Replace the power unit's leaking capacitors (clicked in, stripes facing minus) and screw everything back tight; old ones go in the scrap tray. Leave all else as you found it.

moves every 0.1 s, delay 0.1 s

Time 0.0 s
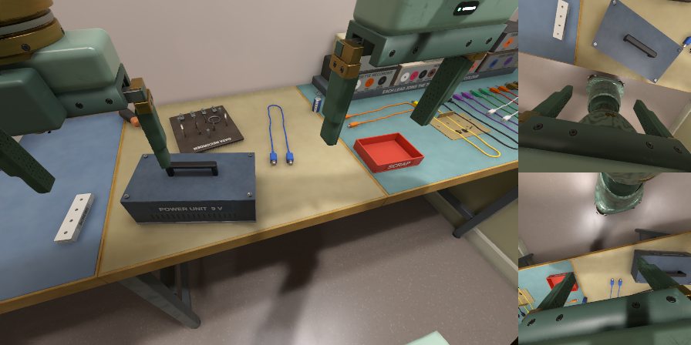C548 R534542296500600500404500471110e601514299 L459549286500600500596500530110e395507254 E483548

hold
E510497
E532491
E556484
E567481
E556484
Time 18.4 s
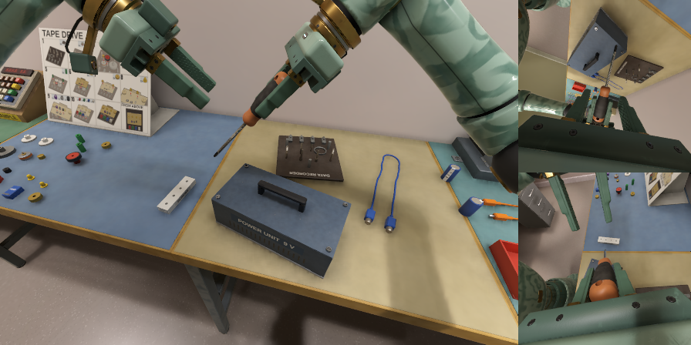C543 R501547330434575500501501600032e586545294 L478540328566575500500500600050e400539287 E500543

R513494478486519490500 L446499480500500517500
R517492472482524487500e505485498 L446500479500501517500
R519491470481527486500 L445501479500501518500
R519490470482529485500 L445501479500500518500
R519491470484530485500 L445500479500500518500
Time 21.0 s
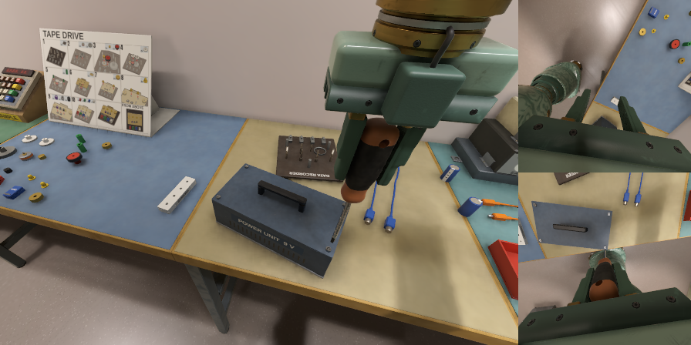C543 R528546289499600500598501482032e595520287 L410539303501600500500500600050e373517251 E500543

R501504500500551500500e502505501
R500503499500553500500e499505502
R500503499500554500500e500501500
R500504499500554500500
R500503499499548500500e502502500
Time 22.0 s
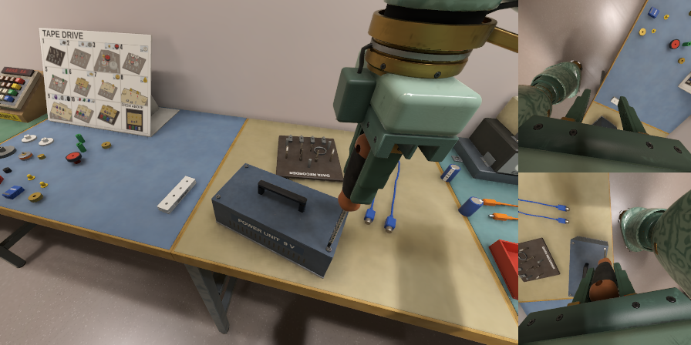C543 R529550289500600500489500401032e595523287 L410539303501600500500500600050e373516251 E500543

hold
R501500499
R502502499
R501505499
R500507500500498500500
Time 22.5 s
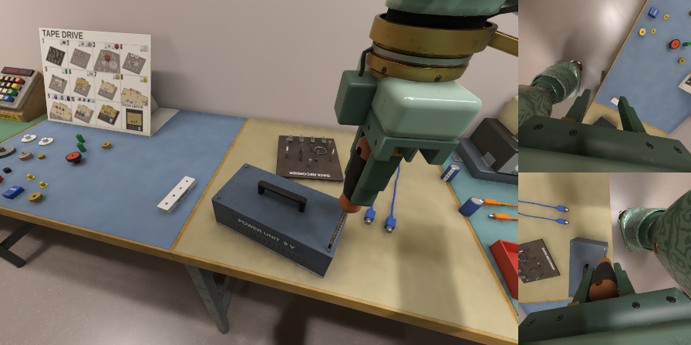C543 R529551289500600500489500401032e596523287 L410539303501600500500500600050e373516251 E500543

R500505500500489500500
R500503500500477500500
R500503500500462500500
R500503500500450500500
R500503500500444500500
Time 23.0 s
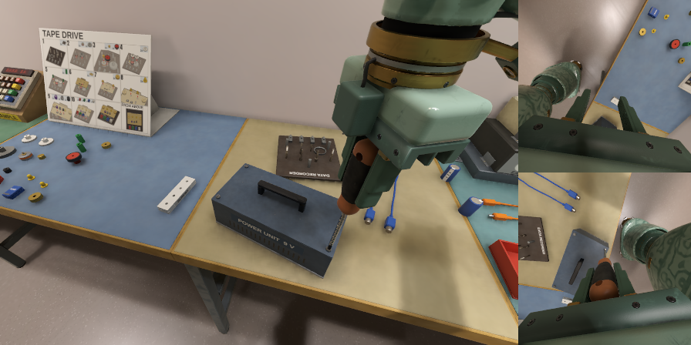C543 R529552289500600500529500404032e597522287 L410539303500600500500500600050e373516251 E500543

R499503500500443500500
R499503500500444500500
R499503500500444500500
R500503500500443500500
R500503500501443500500
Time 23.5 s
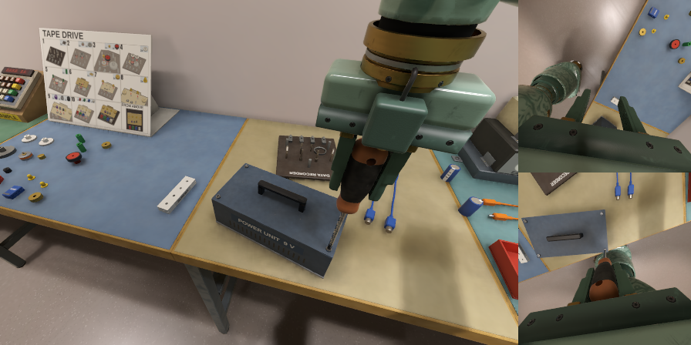C543 R528552289500600500596500473032e598517284 L410539303500600500500500600050e373516251 E500543

R500503499501443500500
R500503499501444500500
R500503500500444500500
R500503500500443500500
R500503499501443500500
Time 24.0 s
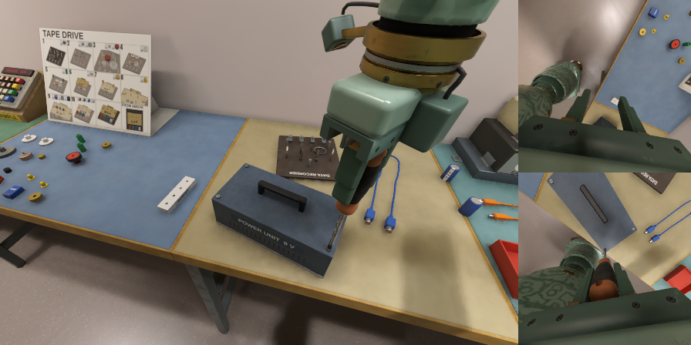C543 R528552289500600499574500567032e599513282 L410539303501600500500500600050e373516251 E500543

R500503499501443500500
R500503499500443500500
R500503500500443500500
R501503499500444501500
R501503499500444501500
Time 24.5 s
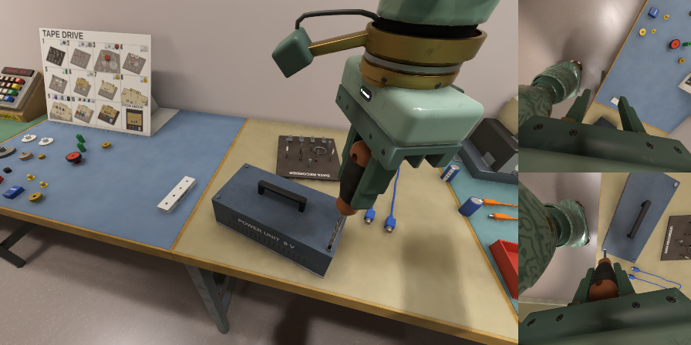C543 R528552288500600500482500598032e599510280 L410539303500600500500500600050e373516251 E500543

R501503500500443501500
R501503500500443500500
R501503500500443500500
R501503500500445500500
R501503500500455501500
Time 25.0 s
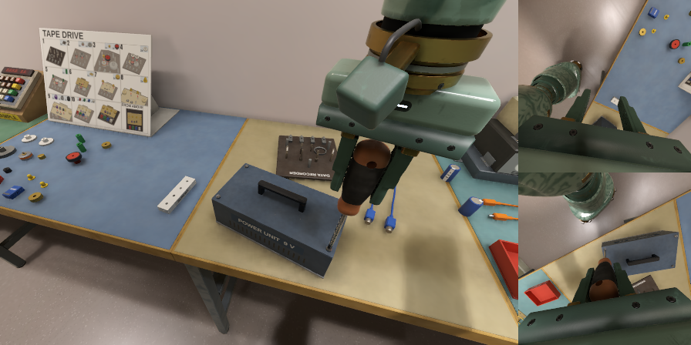C543 R529552288500600500407500537032e600508279 L410539303501600500500500600050e373516251 E500543

R501502500500467501500
R500497500500481500500
R500493499500494500500
R500493499501510500500
R500496499501524500500
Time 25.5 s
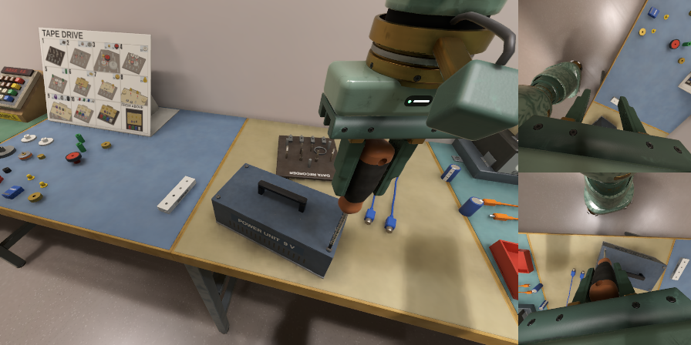C543 R529551288500600500400500500032e600507278 L410539303501600500500500600050e373516251 E500543

R499499499500538500500
R499500500499549500500
R499500500499554500500
R499499500500555500500
R499499499500556500500
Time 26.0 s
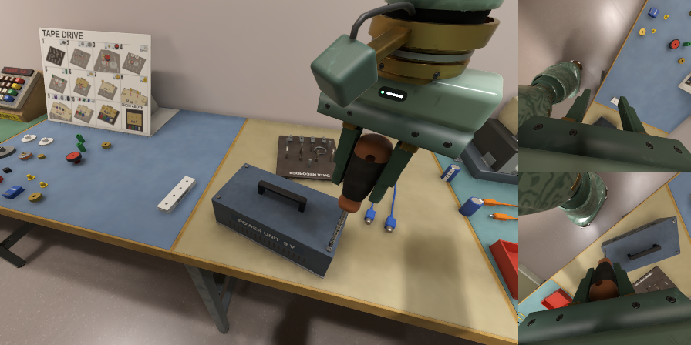C543 R528550288500600499429500570032e599508278 L410539303500600500500500600050e373516251 E500543

R499499500500556500500
R500500500500556500500
R500500500500556500500
R500499500500556500500
R500499501500556500500
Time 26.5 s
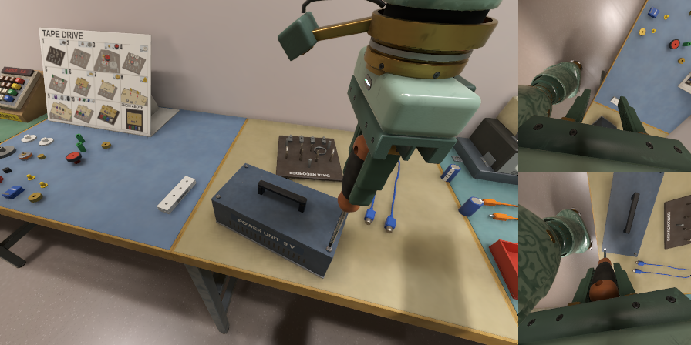C543 R528550288500600500522500598032e599510280 L410539303500600500500500600050e373516251 E500543

R500500501500556500500
R501500500500556500500e498508505
R501499500500556500500
R501499500499556500500
R500499500499556500500
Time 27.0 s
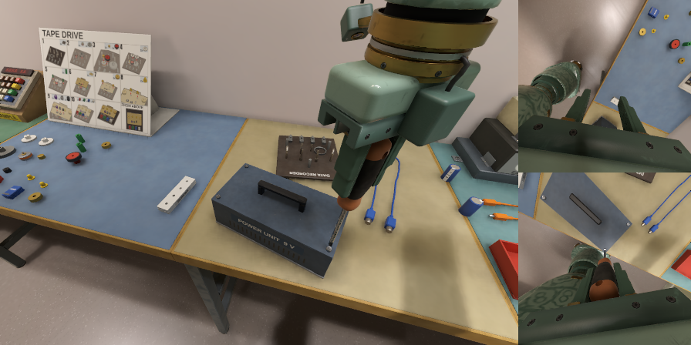C543 R528550289499600500591500542032e598513282 L410539303500600500500500600050e373516251 E500543

R501500499500555499500
R501500499500555499500
R501500499500556500500
R501499500500556500500
R501499499500556500500
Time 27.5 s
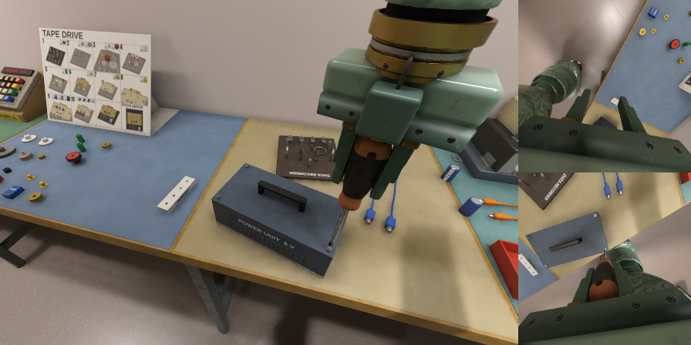C543 R529550289500600500578500438032e598516283 L410539303501600500500500600050e373516251 E500543

R501499499499556500500e497512506
R501500499499554500500
R500500499500545500500
R500500498500533499500
R500499499500518500500
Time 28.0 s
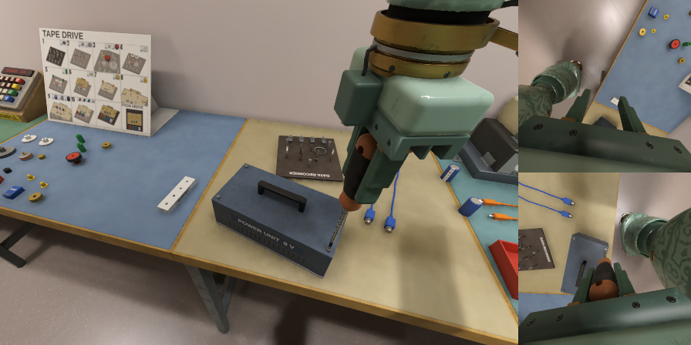C543 R529551289500600500499500400032e597521286 L410539303500600500500500600050e373517251 E500543

hold
hold
hold
R500501499
R500503499
R500505499
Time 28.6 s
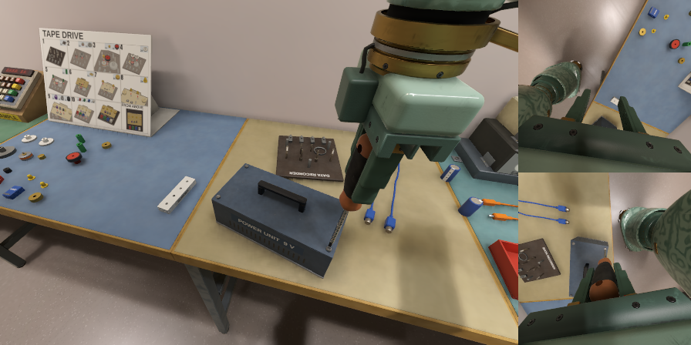C543 R529550289500600500489500401032e596522287 L410539303501600500500500600050e373517251 E500543

R500506499500498500500
R500504499500489500500
R500502500500477500500
R500502500500462500500
R500502500500450500500
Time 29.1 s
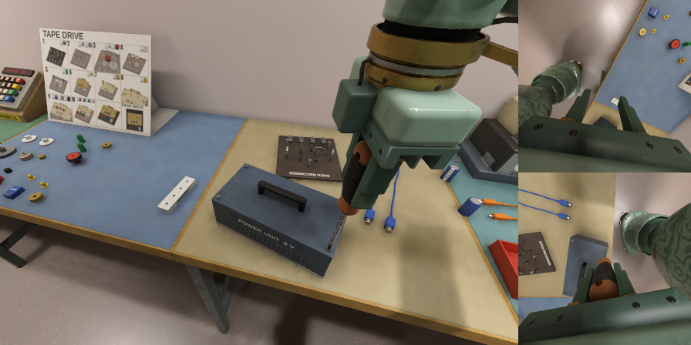C543 R529553289499600500505500400032e597522287 L410539303501600500500500600050e373517251 E500543

R499502500501445500500
R499502500501444500500
R499502500500443500500
R499502500500443500500
R499502500501443500500
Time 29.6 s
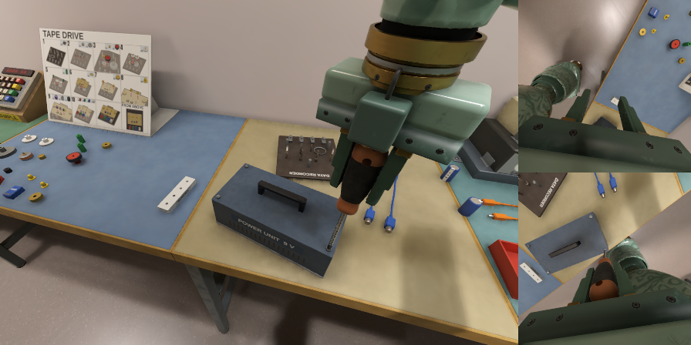C543 R529552289500600500578500437032e598518284 L410539303500600500500500600050e373517251 E500543

R499502500501443500500
R500502500500443500500
R500502500500444500500
R500502499501444501500
R499502499501443501500
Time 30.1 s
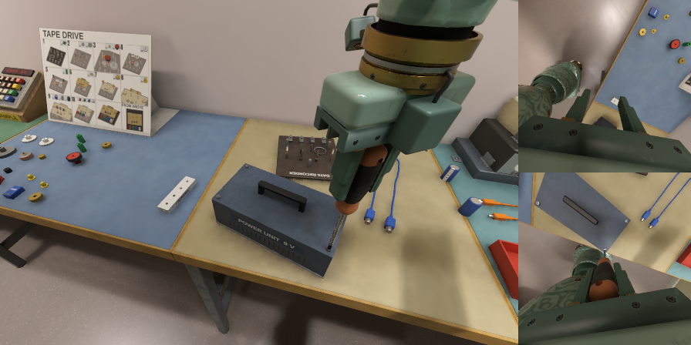C543 R528552289500600499591500542032e599513282 L410539303501600500500500600050e373517251 E500543

R499502499501443500500
R499502499500443500500
R500502499500443501500
R500502499500443501500
R500502499500443501500
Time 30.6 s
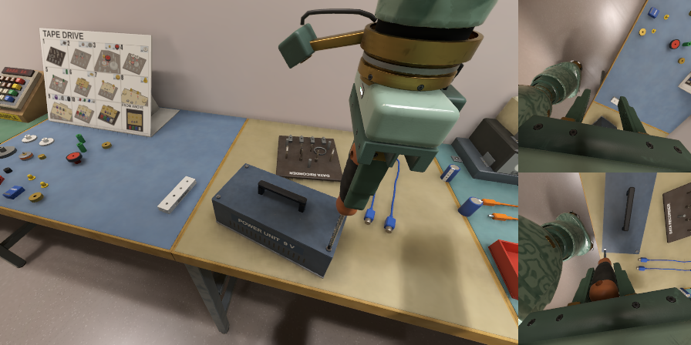C543 R528552288500600500512500599032e599510280 L410539303501600500500500600050e373517251 E500543

R500502499500443501500
R500502499500443501500
R500502499500443501500
R500502499500443501500
R501502500500445501500
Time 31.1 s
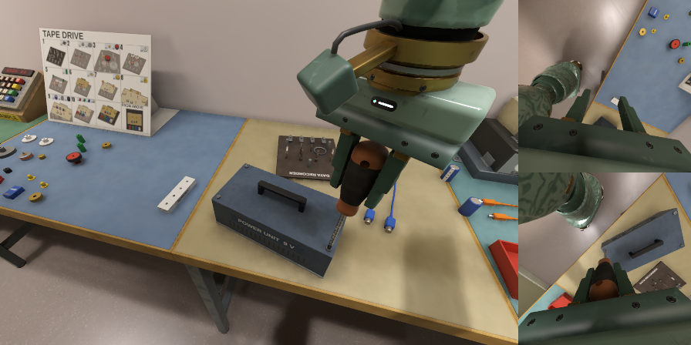C543 R528552288500600500429500571032e599508279 L410539303500600500500500600050e373517251 E500543

R501502500500455501500
R500501500500467501500
R500497499500481500500
R499493499500494500500
R499493499500510500500
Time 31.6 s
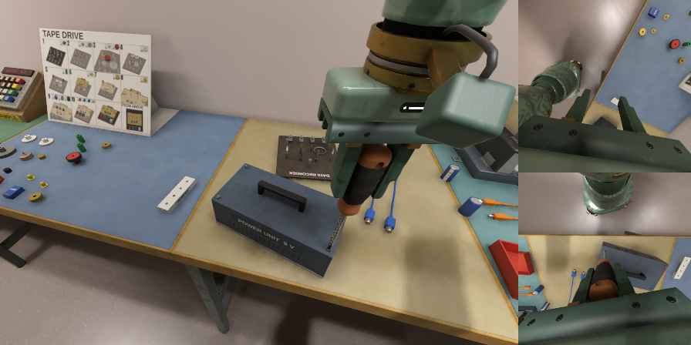C543 R529552288500600500400500499032e600507278 L410539303500600500500500600050e373517251 E500543

R500496499500523500500
R500498500500538500500
R499499500500549500500
R499500500500554500500
R499500500500555500500
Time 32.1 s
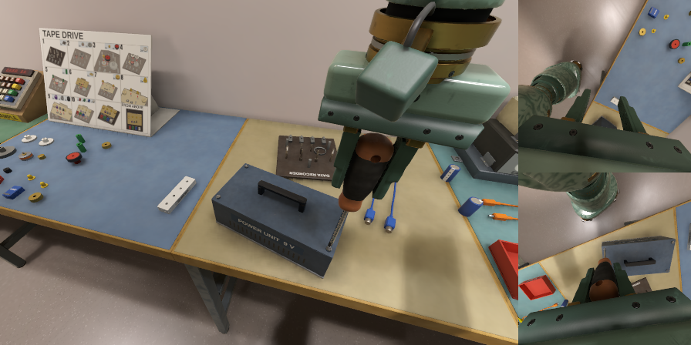C543 R528550288500600500412500547032e599507278 L410539303500600500500500600050e373516251 E500543

R500499500500556500500
R500499500500556500500
R499500500500556500500
R499500500500556500500
R500499500500556500500
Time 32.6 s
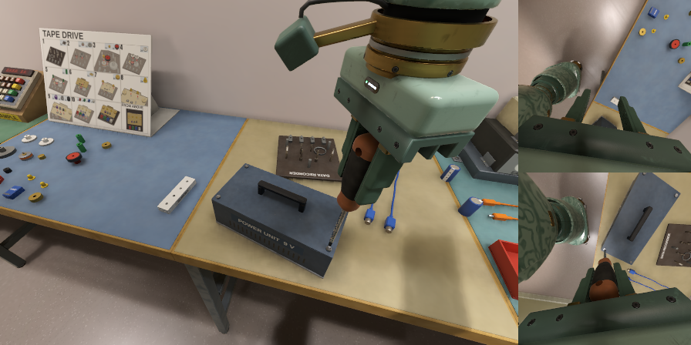C543 R528550289500600500492500600032e599509279 L410539303500600500500500600050e373517251 E500543

R501499500500556500500
R501500500500556500500
R500500500500556500500
R500499500500556500500
R501499500500556500500
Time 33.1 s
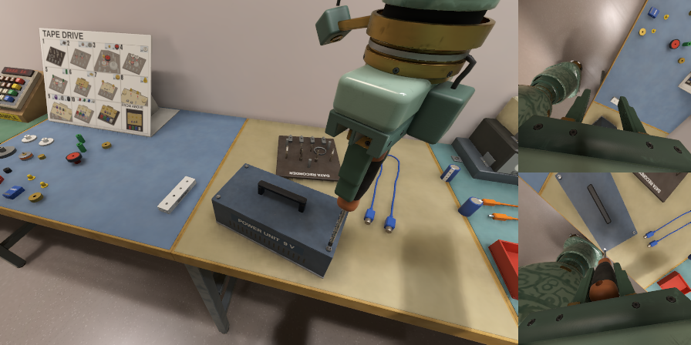C543 R528550289500600500580500560032e599511281 L410539303500600500500500600050e373517251 E500543

R501500500499556500500e499509505
R501500500499556500500
R501500500500555500500
R501499499500555499500
R501499498500556499500
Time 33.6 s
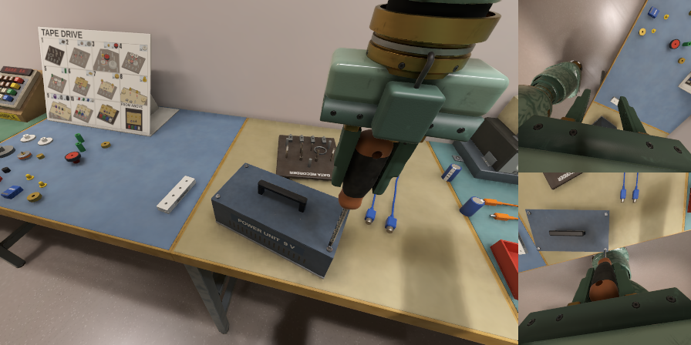C543 R529550289499600500593501464032e598514282 L410539303500600500500500600050e373516250 E500543

R501499499500556500500
R501500499500556500500
R501500499499554500500
R500499498499545500500e498510505
R500499499500533500500
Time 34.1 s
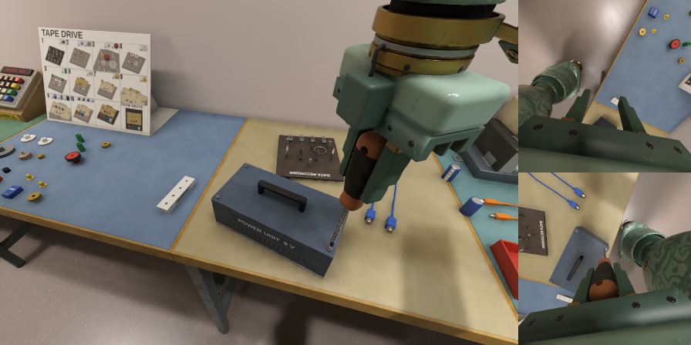C543 R529550289500600500520500402032e597518284 L410539303500600500500500600050e373516251 E500543

R500500499500518500500
hold
hold
hold
R500501499
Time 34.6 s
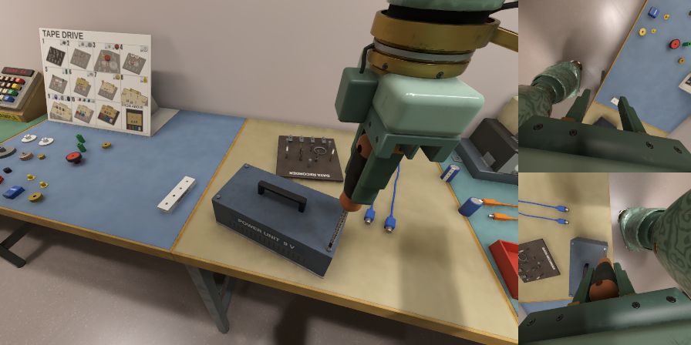C543 R529550289500600500489500401032e597520286 L410539303501600500500500600050e373517251 E500543

R500503499
R500505500
R500506500500499500500
R500504500500489500500
R500503500501477500500
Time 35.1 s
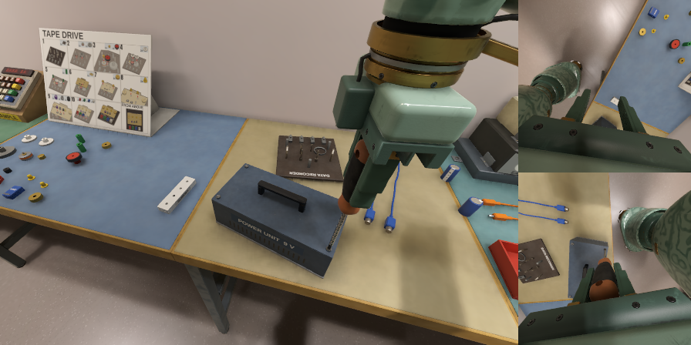C543 R529552289500600500489500401032e597522286 L410539303501600500500500600050e373517251 E500543

R500503500500462500500
R500503500500450500500
R500502500500444500500
R499502500501443500500
R499502500501443500500
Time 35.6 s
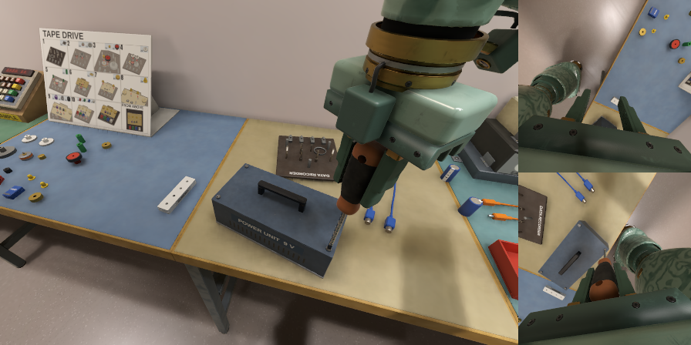C543 R529552289499600500547500412032e598518284 L410539303500600500500500600050e373517251 E500543

R499502500501444500500
R500502500500444500500
R500502500500443500500
R499502500501443500500
R499502500501443500500
